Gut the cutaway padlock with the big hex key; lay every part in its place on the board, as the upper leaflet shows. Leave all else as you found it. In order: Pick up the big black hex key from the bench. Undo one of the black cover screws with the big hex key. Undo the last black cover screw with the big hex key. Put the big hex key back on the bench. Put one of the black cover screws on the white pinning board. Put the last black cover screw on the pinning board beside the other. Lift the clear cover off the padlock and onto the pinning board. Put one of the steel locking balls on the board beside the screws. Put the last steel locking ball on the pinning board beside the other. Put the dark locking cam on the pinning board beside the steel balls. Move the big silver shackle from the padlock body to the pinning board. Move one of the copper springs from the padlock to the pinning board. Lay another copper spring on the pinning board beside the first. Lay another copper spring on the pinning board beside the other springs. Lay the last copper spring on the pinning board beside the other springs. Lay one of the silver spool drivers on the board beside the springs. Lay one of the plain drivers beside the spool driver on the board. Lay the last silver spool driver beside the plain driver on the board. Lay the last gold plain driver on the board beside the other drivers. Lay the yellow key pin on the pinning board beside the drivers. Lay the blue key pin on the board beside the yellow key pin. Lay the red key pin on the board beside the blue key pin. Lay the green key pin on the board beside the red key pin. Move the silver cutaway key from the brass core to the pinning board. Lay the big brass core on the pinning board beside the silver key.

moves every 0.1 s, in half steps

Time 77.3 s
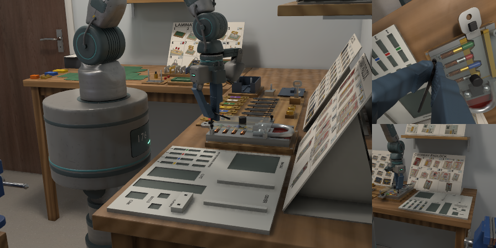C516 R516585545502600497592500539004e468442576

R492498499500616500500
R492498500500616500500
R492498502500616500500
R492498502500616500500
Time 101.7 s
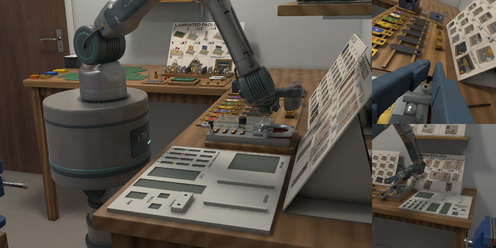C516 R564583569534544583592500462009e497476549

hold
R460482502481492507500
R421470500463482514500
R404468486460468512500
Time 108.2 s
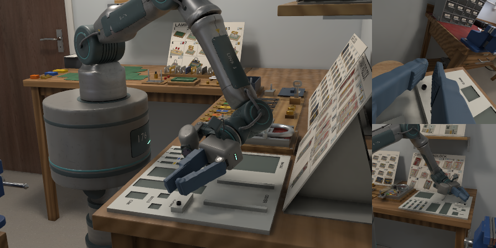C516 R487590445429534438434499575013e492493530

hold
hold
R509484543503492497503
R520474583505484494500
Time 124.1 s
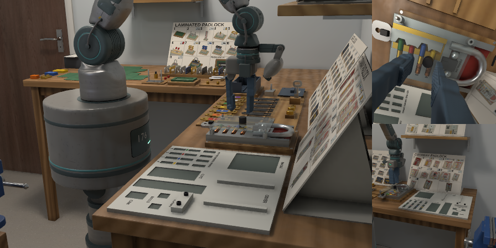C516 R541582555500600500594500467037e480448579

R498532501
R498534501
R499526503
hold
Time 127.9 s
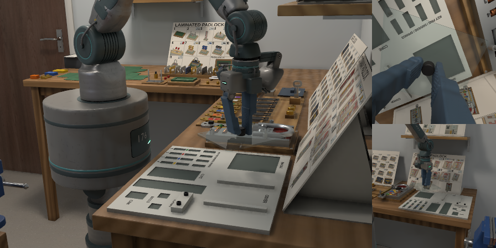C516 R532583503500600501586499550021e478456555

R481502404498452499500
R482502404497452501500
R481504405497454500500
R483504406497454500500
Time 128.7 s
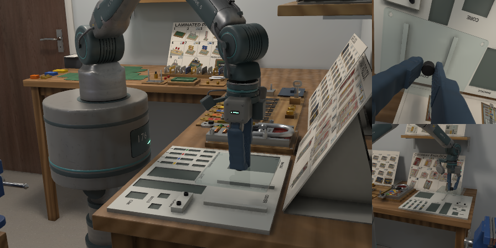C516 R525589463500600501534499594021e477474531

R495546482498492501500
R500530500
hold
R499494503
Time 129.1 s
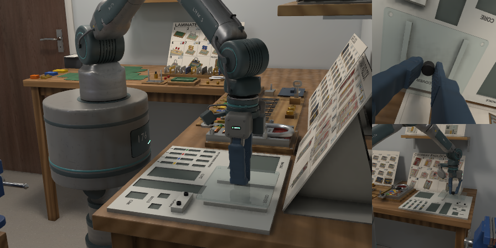C516 R525594462500600501533500594021e479479529

hold
R499498503
R499502504
R499506504
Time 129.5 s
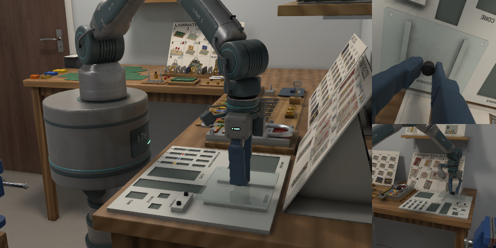C516 R525595462500600501533499594021e479479528

R499504504
hold
hold
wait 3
R498494505
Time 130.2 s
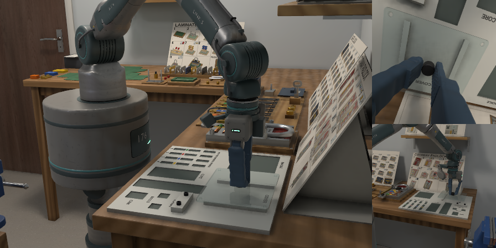C516 R525596462500600501533499594021e479480528

hold
hold
hold
R499506503
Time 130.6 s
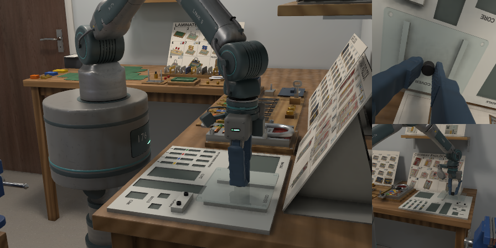C516 R525596462500600501533499594021e479479529

R499514503
R499510503
hold
R499496503
hold
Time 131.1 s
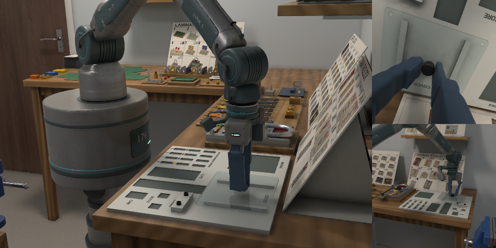C516 R525598462500600501533499594021e479481528

R499498503500500500514
R499498503500500500513
hold
hold
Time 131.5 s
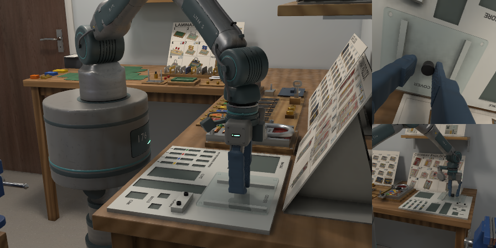C516 R525598462500600501533499594034e479481528

hold
hold
R499494503
R499482503
R499470504
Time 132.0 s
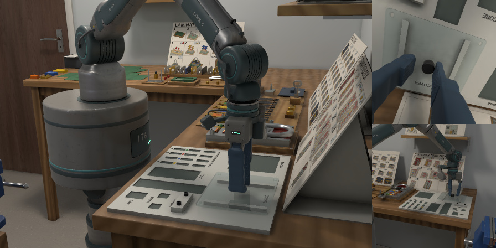C516 R525596462500600501533499594034e479480528

R498464505
R499466504
R499478504
hold
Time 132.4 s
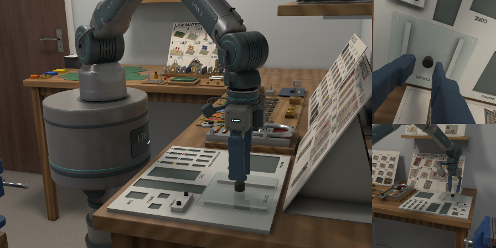C516 R525591463500600501533499594034e478477530

R499498503
hold
R498492505500498500487
R493470523501490504500
R489452548505482509500
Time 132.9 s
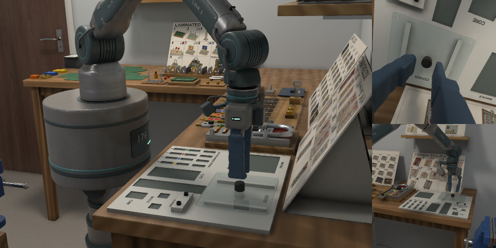C516 R525589464499600501530499595026e478475531

R484462578507470515500
R479484601510458520500
R479496610508454523500
R479496611506454523500
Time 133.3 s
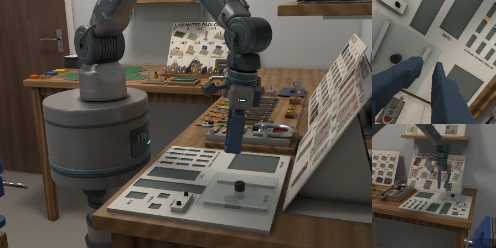C516 R521584484485599504503496600021e479466541

R482496610506452526500
R486496609504450528500
R498496607501448529500
R508494604498448529500
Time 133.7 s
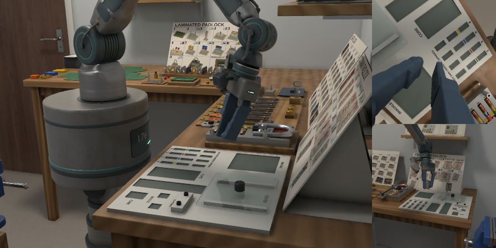C516 R519584507465594497467491594021e485460555

R523494599495450528500
R538496595491452525500
R554496589490454522500
R564494580490454522500
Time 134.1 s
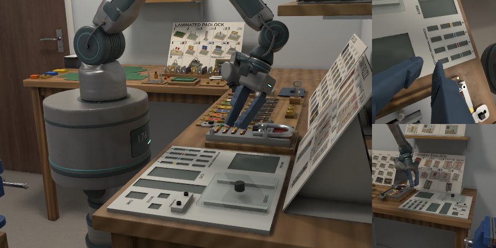C516 R527583527453585476437487576021e495461571

R573494571487454521500
R573498566486456517500
R560514553486464512500
R544526538489474508500
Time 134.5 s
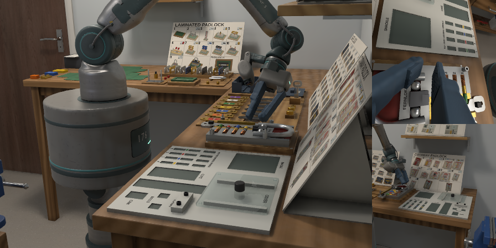C516 R543584542454575452418484554021e506468585

R522520519495486504500
hold
hold
hold
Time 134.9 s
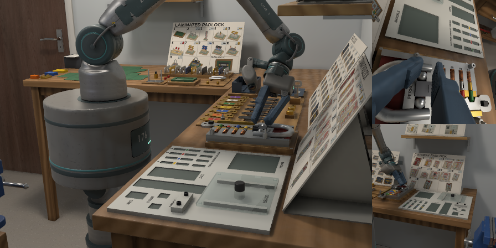C516 R546587544455572447415483549021e509471588

hold
hold
R497500499
R497500497
hold
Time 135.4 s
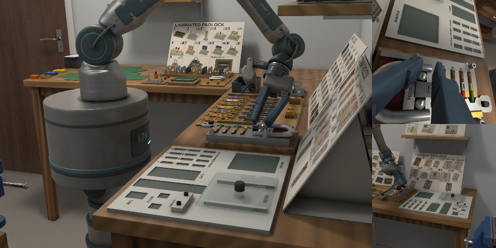C516 R546587544455573448415483549021e509471588

hold
hold
R498506501
R497514499
R497518499
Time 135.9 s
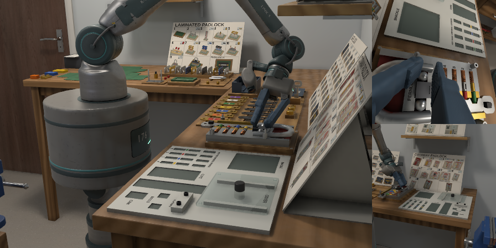C516 R545589544455573448415483549021e509472587

R497518499
R498518501
R500514500
R500508500
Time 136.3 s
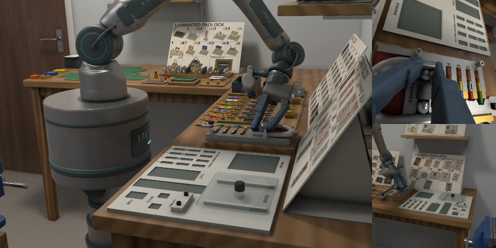C516 R546593544455572448415483549021e511474587

R497502499500500500500
hold
hold
R501500497
R503498497
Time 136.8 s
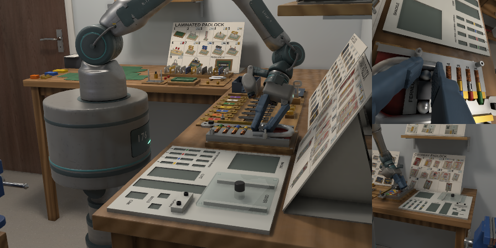C516 R546593544455572448415483549021e512475587

R505494496
R501490497
R502486499
R504488499
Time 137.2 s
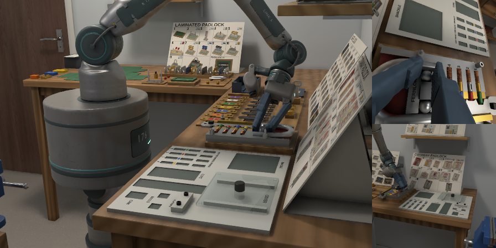C516 R547592543455572448415483549021e511474587

R504488499
R506488498
R505490496
R505492496
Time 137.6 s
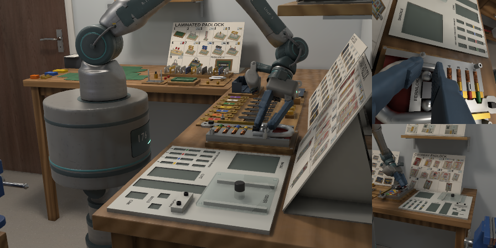C516 R548590543455572448415483549021e511474587

R507494497
R506496498
hold
R499500498
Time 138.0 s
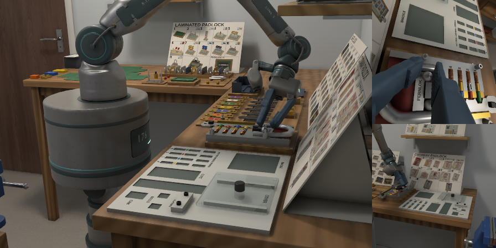C516 R549589542455572448415483549021e511474587

hold
hold
hold
R502500499
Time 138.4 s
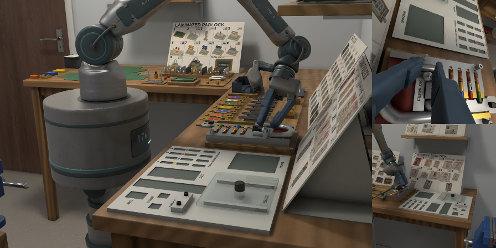C516 R550589542455572448415483549021e511474587

R504500499
R506498498
R503498497
R501494497
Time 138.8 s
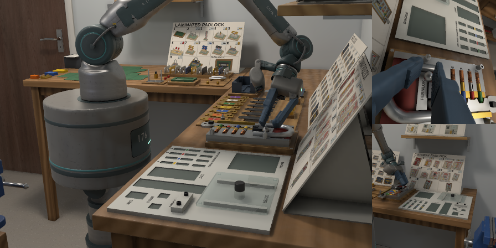C516 R551588542455572448415483549021e512475587

R499490498
hold
hold
hold
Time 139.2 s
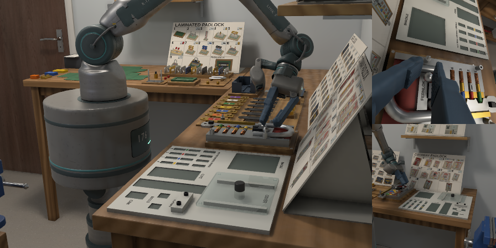C516 R551587541455572448415483549021e511474587

R488498502489500504506
R481502505479500508500
R485508506485500506500
R490512502
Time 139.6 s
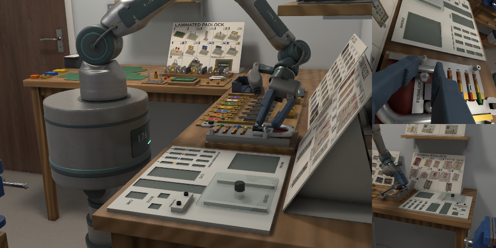C516 R549588542453565441415485551027e513477589

R494512500
R497514499
R500514500
R498512501
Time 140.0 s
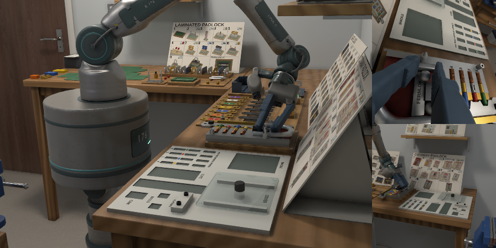C516 R549592542452565441415484551027e515479589

R497506499
hold
hold
hold
R495502498501500502486
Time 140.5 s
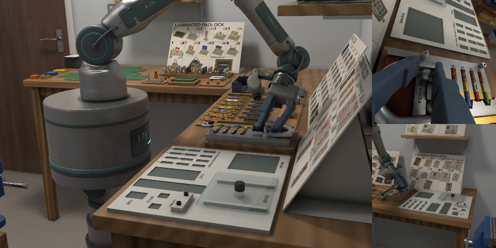C516 R549592542453565441415485551026e515479589

hold
hold
hold
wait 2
R497498499500500500493
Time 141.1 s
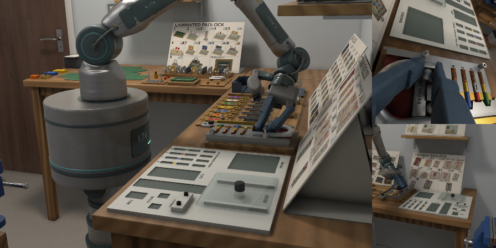C516 R549593542452565441415484551019e515480589

hold
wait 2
R498486501
R496476501
R496472500
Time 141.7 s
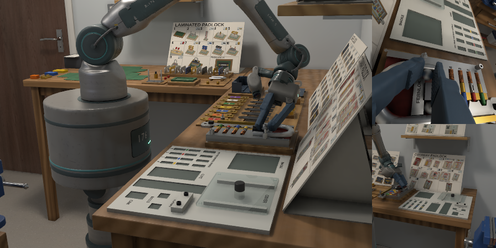C516 R548590542453565441415484551019e514478589

R497474499
R499482498
R500492500
hold
hold
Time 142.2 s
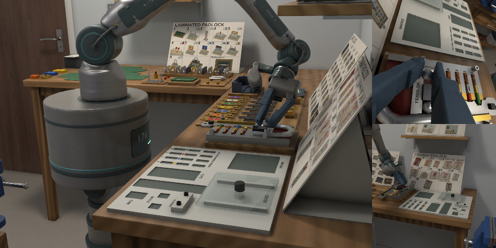C516 R549587542452565441415484551019e513476589

R474494469507500495500
R450490440514500493500
R436492421518500491500
R438498421519498493500
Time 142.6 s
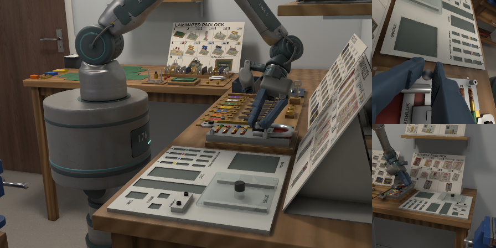C516 R540586532455572447415484549019e506469581

R438502423519498493500
R437502423518500491500
R437500423518498491500
R437500423516498492500
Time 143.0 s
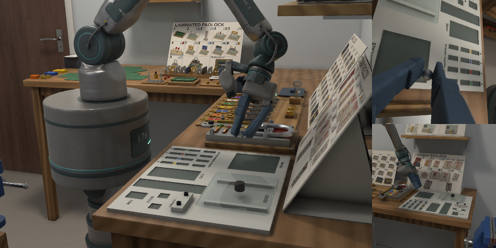C516 R527587514461581457413482546019e495462569

R437500423516500492500
R437500423519500493500
R438500425519498493500
R438500425516498492500
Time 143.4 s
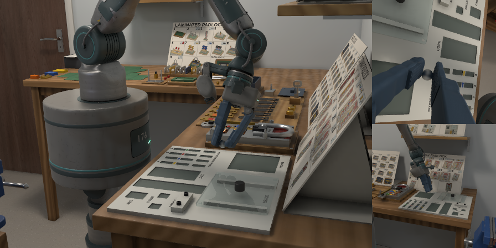C516 R513588497466589469412481542019e485459557

R438498425516498492500
R438498425519498493500
R439498426519500493500
R440498426516500492500
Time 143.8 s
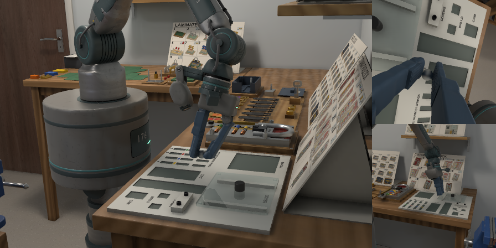C516 R500589480471594483410480539019e475460545

R437500425516498492500
R437500425516498492500
R438498427517498494500
R438498426519498493500
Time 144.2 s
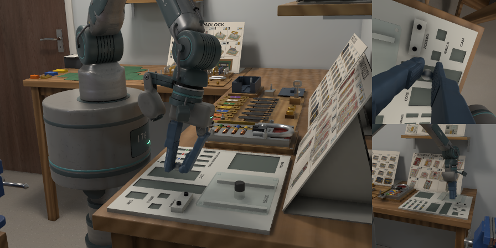C516 R486589463477597495409480535019e466466532

R441504429518498492500
R446514436514500493500
R466534461508500497500
R487546486502500499500
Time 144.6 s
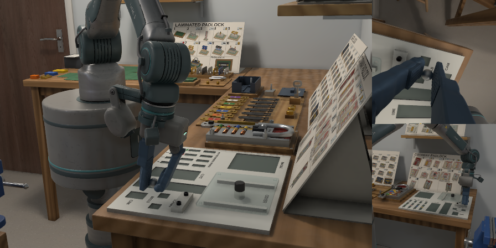C516 R476593450482598507407481533019e459476520

R497532499
hold
hold
hold
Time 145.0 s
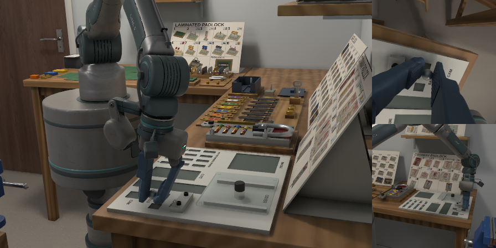C516 R475598449482598506407481533019e460479519

hold
hold
hold
R499496504
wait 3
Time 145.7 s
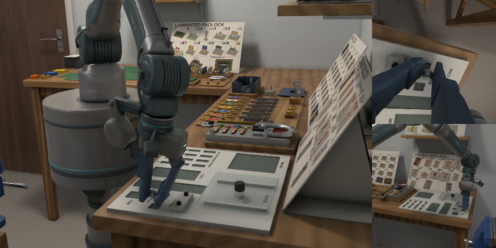C516 R476598450482598506407481533019e460478519

R499506503
R501512502
R500516500
R500514500
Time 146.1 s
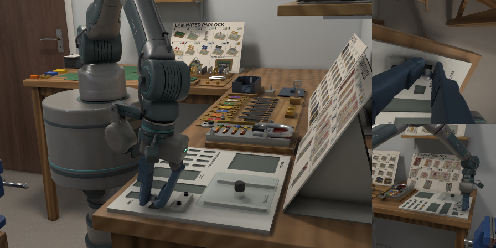C516 R476600449482598507407481533019e460480518

R498508501
hold
hold
hold
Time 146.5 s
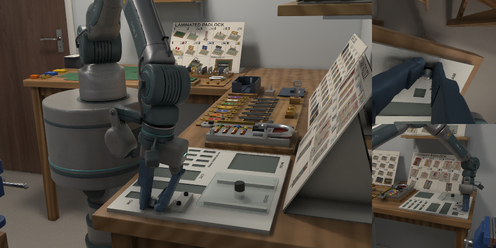C516 R476602449482598506407481533019e460481517

R499496503501500502514
R499496503501500502506
hold
hold
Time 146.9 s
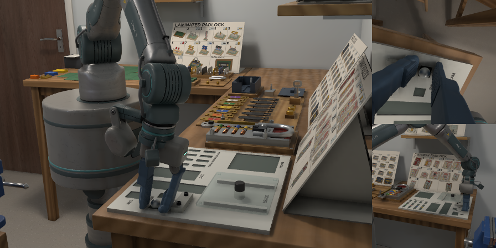C516 R476602449481598507408480533025e460481517

hold
R499498503
R497484503
R497460503
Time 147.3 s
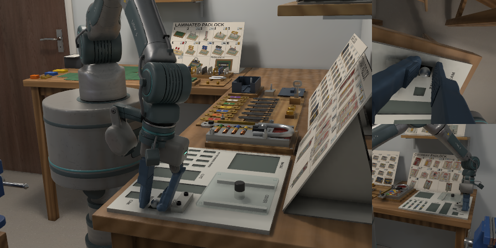C516 R476600449481598507408480533025e460481518

R497456503
R498476505
hold
hold
